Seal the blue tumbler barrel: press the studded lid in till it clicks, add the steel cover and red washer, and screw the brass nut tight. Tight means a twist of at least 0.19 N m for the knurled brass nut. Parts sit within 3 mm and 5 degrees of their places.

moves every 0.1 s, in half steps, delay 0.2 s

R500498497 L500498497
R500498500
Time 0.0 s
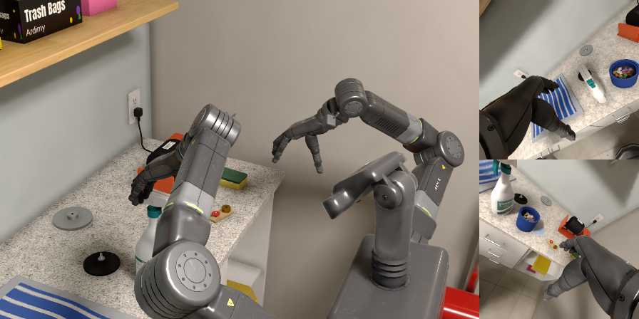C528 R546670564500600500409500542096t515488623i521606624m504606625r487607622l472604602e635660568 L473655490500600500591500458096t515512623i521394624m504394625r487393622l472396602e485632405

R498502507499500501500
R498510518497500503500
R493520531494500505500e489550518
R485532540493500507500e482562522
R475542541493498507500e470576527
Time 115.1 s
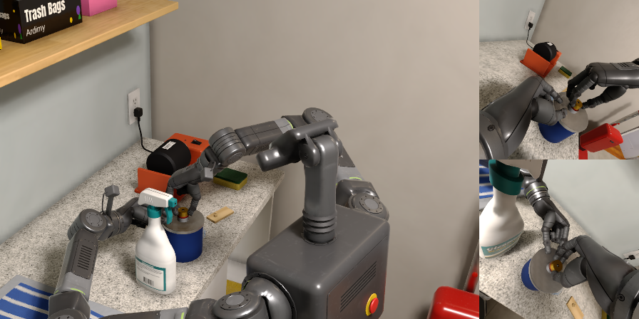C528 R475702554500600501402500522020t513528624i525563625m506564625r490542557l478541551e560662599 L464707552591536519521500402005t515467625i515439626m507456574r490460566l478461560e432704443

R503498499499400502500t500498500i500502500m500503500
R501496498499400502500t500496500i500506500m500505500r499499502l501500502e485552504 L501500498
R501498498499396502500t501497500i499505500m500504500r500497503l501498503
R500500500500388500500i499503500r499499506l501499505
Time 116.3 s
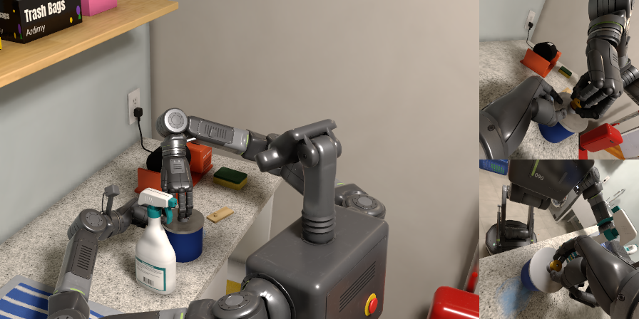C528 R475702554500600499524499403022t515527625i524564626m507564626r490540566l479539560e536678591 L464707552591536519521500402004t515466624i516440625m507456574r490460566l478461560e432704442

R503500502502608501500t502514496i498494497m499495497r500500498l500500498
R503498502500618500500t504521493i498491496m499492495r500500497l501500497
R502498501499616502500i498489497m499490496r500500497
R500498500499612502500t504519494r500500497l501501497e572468519 L503502499
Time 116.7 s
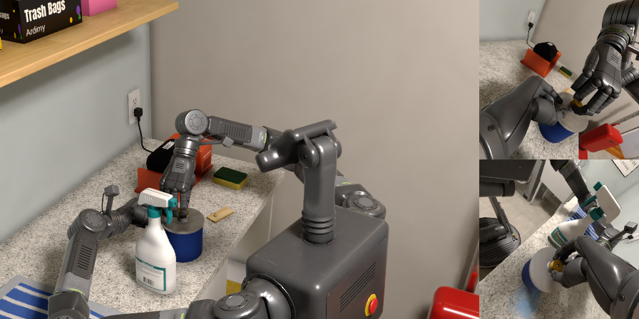C528 R475702554500600501465501406019t514529624i524563625m506564625r490540565l479539559e548678597 L464706552591536519521500402004t515466625i516440625m507456574r490460566l478461560e432704442

R500496500501608503500r500500497 Lt496501499
R500498500501604503500i498489496r500500497l500500498
R500498500500602500500t505519494r500500497l500500498
R500498500500604500500
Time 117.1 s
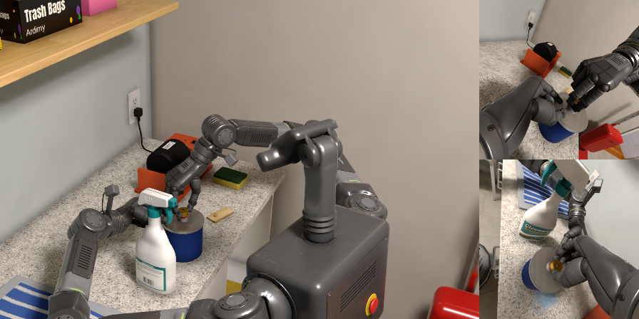C528 R475702555500600501410501457018t513530624i524562626m506564625r490540561l479540555e562672601 L464706552591536519521500402003t515465624i516440625m507456574r490460566l478461560e432704442

R500498500500602500500t507515496i498492498m500491497l500500498e471448483 Lt496503501
R501496498501566503500t504506499i499497499m500497499r500500501l501500500 Lt496504501
R502496497499520502500t502499500i499500500m500501500l500500501
R501498498500494500500t502499500i500501500m500502500 Lt496505501
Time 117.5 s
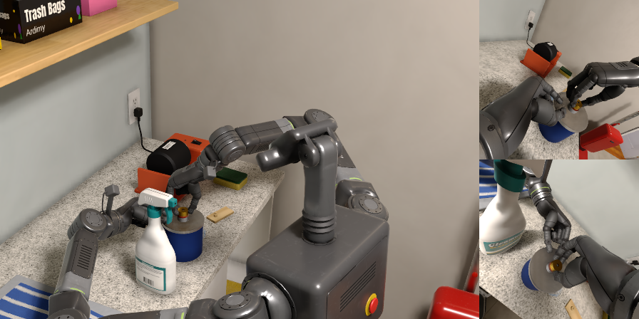C528 R475702555500600500403500525018t509530624i525562626m506563625r491540559l479540553e561663599 L464706552591536519521500402002t515465624i516440625m507456574r490460566l478461560e432704443

R501498498500488500500t502499500i500502500m500503500l500500501
R501498498500486500500t501498500i500502500m500503500
R503498499500482500500t501496500i500505500m500505500r500500501l500500501 Lt496505501
R503498499501454498500t503496500i499505500r500500502l500500502
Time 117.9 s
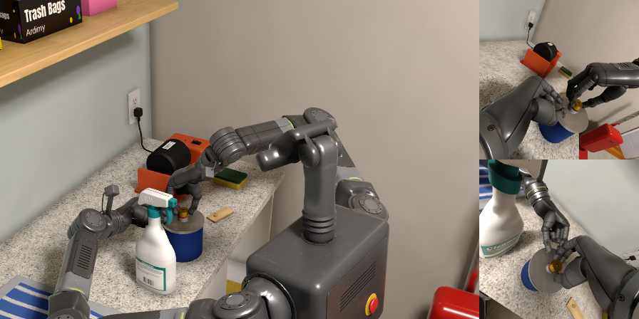C528 R475702555500600500403500523023t511527624i525564626m506566625r491540560l479540554e560662599 L464706552591536519521500402003t515465624i516440625m507456574r490460566l478461560e432704443

R501498498500424500500t503498501m500502500r500501503l500500503 Lt496505501
R501498498498406499500r499501503 Lt496505501
R500498500500400500500t501501500r499500503
R500498500499396502500t501501500l500500502e467558499
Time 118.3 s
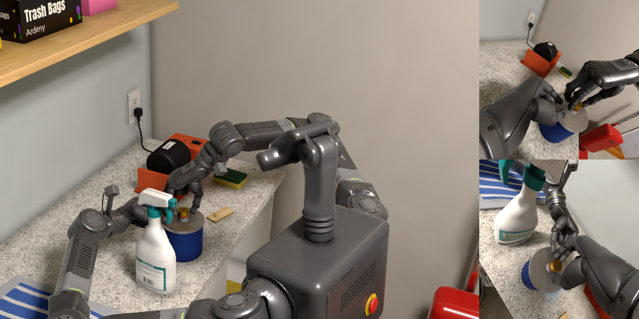C528 R475702555501600501400501493031t513523624i524569626m506570625r491540562l478540556e563666601 L464706552591536519521500402004t515466624i516440625m507456574r490460566l478461560e432704443

R501498498499390502500r500500502
R501500498500386500500
R501498498502384501500
R502498497500382500500e408500461
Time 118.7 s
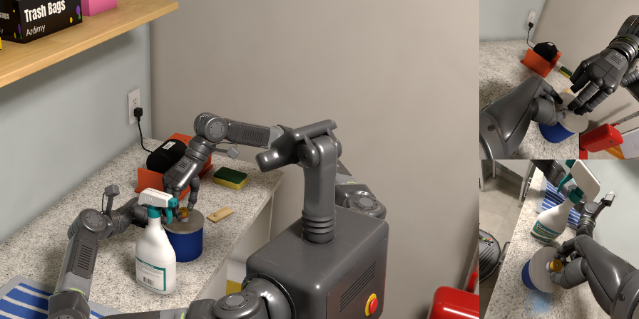C528 R475702555501600500431500428031t515524624i524569626m506570625r490540565l478540559e558677601 L464707553591536519521500402005t516467625i516440625m507456574r490460566l478461560e432704443

R502498497500382500500 L504500498
R501498498500400500500e423486453 Lt495503500
R501498498500442500500
R503496499502480501500 Lt495502500
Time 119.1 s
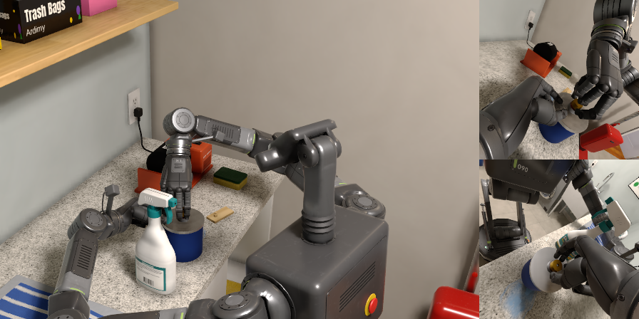C528 R475702555500600499515499401030t515524625i524569626m506570625r490540566l478540559e540678594 L464707553591536519521500402005t515468625i516440625m507456574r490460566l478461560e432704443

hold
L503502499
hold
Lt496501500
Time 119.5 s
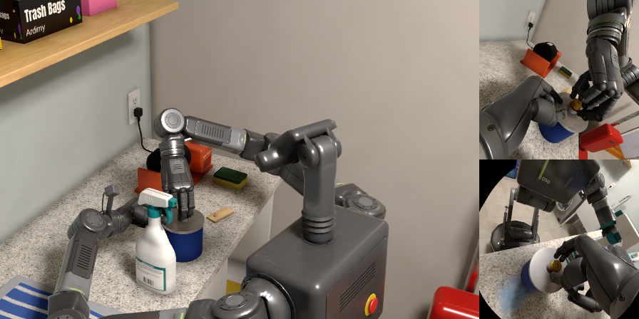C528 R475702554500600499531500405030t515524625i524569626m506570625r490540566l478540559e535677590 L464706552591536519521500402005t515468625i516440625m507456574r490460566l478461560e432704443

Rt500502500i500497500m500498500 L503500499
Rt500505500i500494500m500495500
R502498501500502500500t500505500i500494500m500495500 L503502499
R502498501500514500500t500505500i500494500m500495500 Lt495500500
R503498499500532500500t500500499i500499500m500495500 L503500499
R503498499502562501500t500501499i499497499m500499499
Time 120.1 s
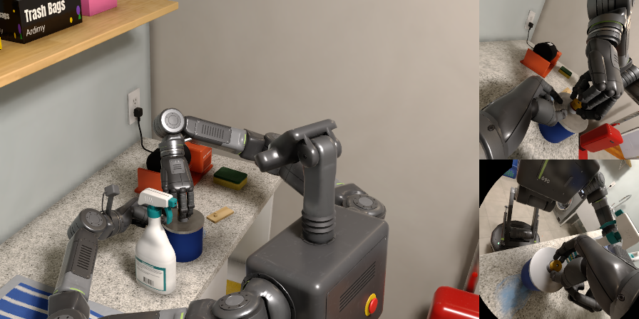C528 R475702555500600500530500405023t515527625i524565626m506565625r490540566l478540559e535677590 L464706552591536519521500402005t515468625i516440625m507456574r490460566l478461560e432704443

R502500501502592501500t502509498i499495498m500497498r500500499e576502541
R502498501500612500500t503517496i498491497m500494497r500500497l501500498 L503502499
R502498501499618502500t503522494i498489497m500491497 Lt496500499
R502498501499614502500t504520494i498489497m499490496r500500497l501501497e585476528
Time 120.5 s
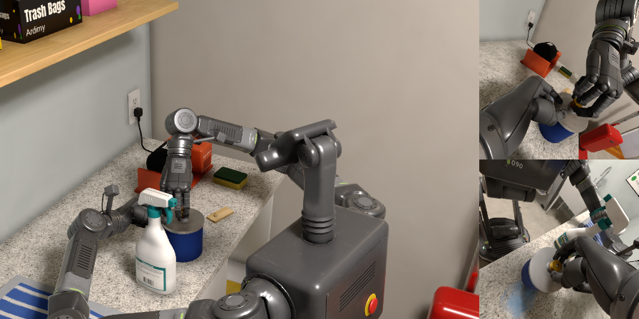C528 R475702555500600501490501400021t514528624i524563626m506564625r490540566l478540559e544678595 L464706552591536519521500402005t515468625i516440625m507456574r490460566l478461560e432704443

R500498500499608502500t508519494r500500497 L503500499t496500499
R500498500500474500500t511519494m499488495l501500498
R502498497t512518494i497489496m500491496r500500497l500500498 Lt496502500
hold
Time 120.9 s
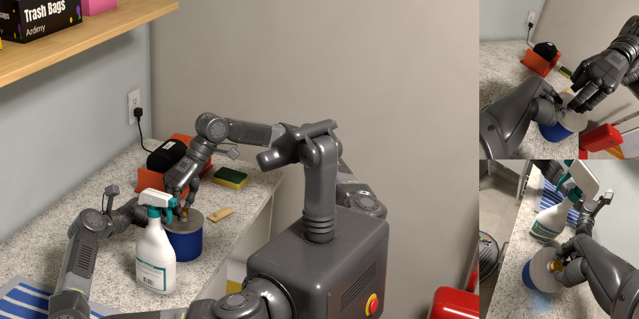C528 R475702555501600500422501437017t508531623i525562626m506563625r490540562l479540556e561674601 L464706552591536519521500402003t515465624i516440625m507456574r490460566l478461560e432704443

Ri497487496m500494498r500501497l500500498 Lt497502500
Lt496502500
Rt503513497i499491498m500497499r500500499l500500499 Lt496502501
R502498497500496500500t501503499i500498499m500499499r500499501l500500501
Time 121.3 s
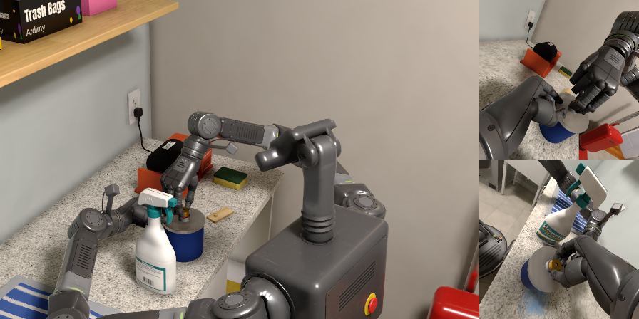C528 R475702555500600500444500417018t515530624i524564626m506560624r490541559l479540554e555676600 L464706553591536519521500402004t515467624i516440625m507456574r490460566l478461560e432704443

R502498497500494500500t500499500i500500499m500500499 L501502498
R502498497502494501500t500499500i500501500m500501500r500500501
Rt500498500i500502500m500502500 L502500497
Rt500498500i500502500m500503500 Lt496502500
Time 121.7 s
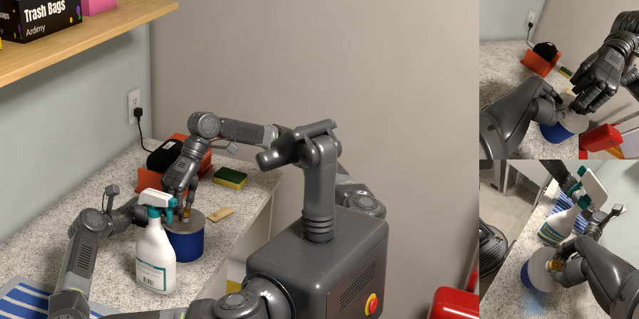C528 R475702555500600500446500416020t515528624i524565626m506561624r490540559l478540554e555676600 L464706553591536519521500402004t515466625i516440625m507456574r490460566l478461560e432704443

Rt500496500i499505500m500506500r500500502l500500501
Ri499504500m501507501l501499503 L501502498
Rt500499500r500499503l501499504
Rr500500502l501499504 L501500498
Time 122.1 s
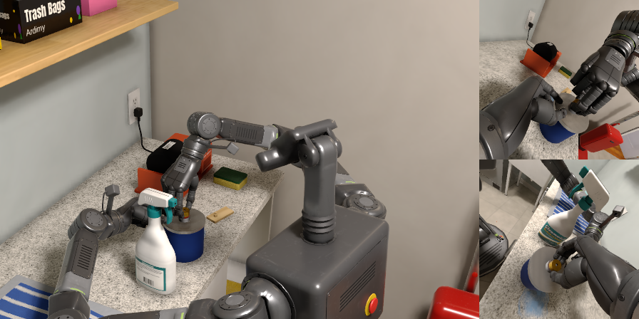C528 R475702555500600501448501415026t515525624i524568626m506564624r490540560l478540554e555676600 L464706552591536519521500402004t515466624i516440625m507456574r490460566l478461560e432704442

Ri500499499r500500502l500500502 Lt496503500
Rr500500502l500500502
R499498497r500500502l500500501 L501502498
Rr500500502
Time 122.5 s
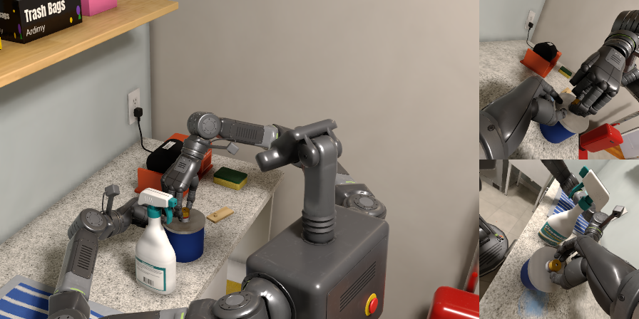C528 R475702555500600501448501415031t515524624i523569625m506570625r490540563l479539559e555676600 L464706552591536519521500402004t515467624i516440625m507456574r490460566l478461560e432704443

hold
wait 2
L503508499
L504514498
L504516498
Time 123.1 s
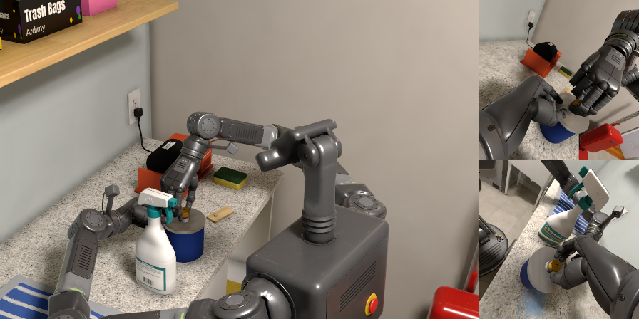C528 R475702555500600501447501415030t515524624i524569625m506570625r490540566l479539560e555676600 L464707552591536519521500402004t515467624i516440625m507456574r490460566l478461560e432704443

L504518498t494502500
hold
hold
R500500500497496501500 Lt492501500
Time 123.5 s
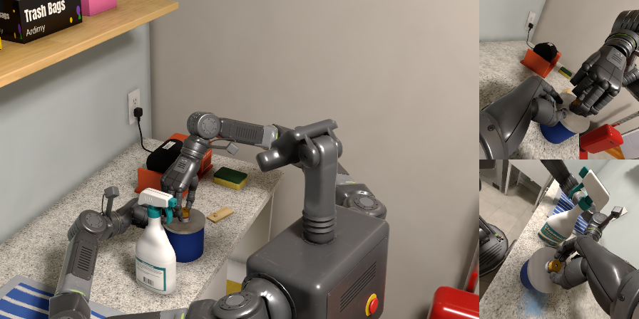C528 R475702554500600501447501415030t515524624i524569625m506570625r490540566l479539560e555676600 L464707552591535520521501402005t517467624i516440625m507456574r490460566l478461560e432705443

R502498501497488501500 L504518498
R503498499498464499500
R504496498500440500500 L504516498t491501500i499500501
R504498498500426500500
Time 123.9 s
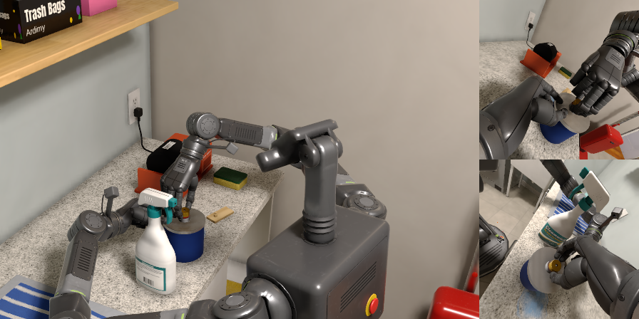C528 R475702555500600500451500413030t515524624i524569625m506570625r490540566l479539560e554677599 L464707552591535520521501402005t517467624i516440625m507456574r490460566l478461560e432705443

R504498498500422500500 Lt490501500
R502498497500422500500 Li498499500
R501498498500428500500 Lt490501499i498498500
R501498498500454500500 L504516498t489501499
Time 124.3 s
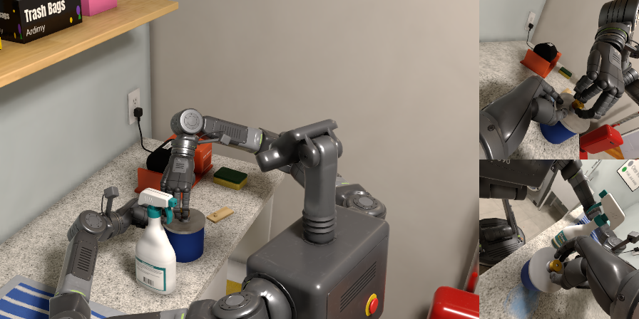C528 R475702554500600499489499401030t515524624i524569625m506570625r490540566l479539560e543679595 L464707553591535520521501402004t517467625i516441626m507456574r490460566l478461560e432705443

R503498499500482500500
hold
R502498501
L504516498
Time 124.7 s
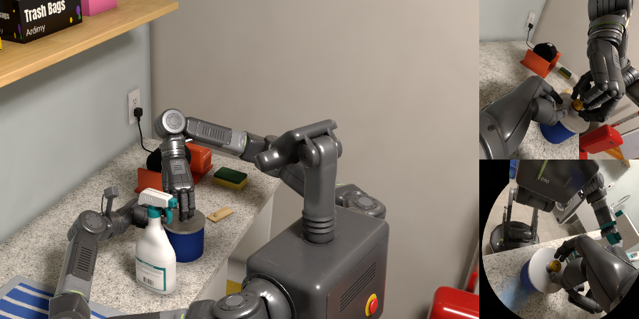C528 R475702554500600499530499405030t515524624i524569625m506570625r490540566l479539560e535679590 L464707552592535520521501402004t516467625i516440626m507456574r490460566l478461560e432705443

R500498500 Lt489502499i498498500
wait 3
R502498501503500499500t500504500i500497500m500495500e500486500
Re506480502 Li498498500
Rt500504500i500497500m500495500
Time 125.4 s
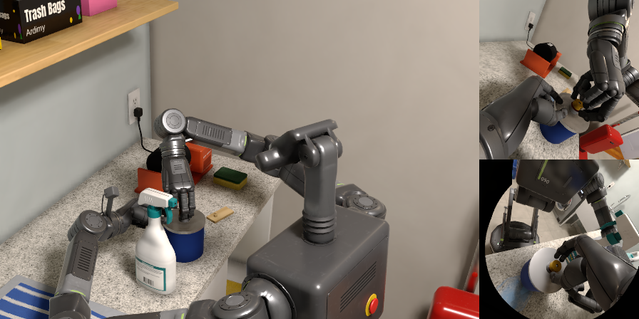C528 R475702554500600499530499405030t515524624i524569625m506570625r490540566l479539560e535679590 L464707552591535520521501402004t516467624i515440626m507456574r490460566l478461560e432705443

Rt500499500i500497500m500495500e506486502
R501498498500504500500i500497500m500495500 L503516499
R500498500502506501500i500497501m500501500
R502498501500514500500i500496500
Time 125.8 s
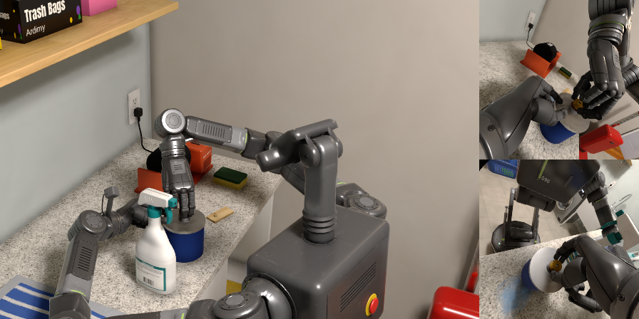C528 R476702554500600500530500405023t515527624i524566625m506564625r490540566l479539560e536676590 L464707552591535520521501402004t516467624i515440625m507456574r490460566l478461560e433705442

R502498501500522500500t500501500i500501500m500499499
R502500501500528500500t501510498i499496498m500493498r500501499l500500499
R502500501500528500500t501516496i499493498m499490497r500500497l501500497
R502498501500528500500t501513497i499494499m499492498
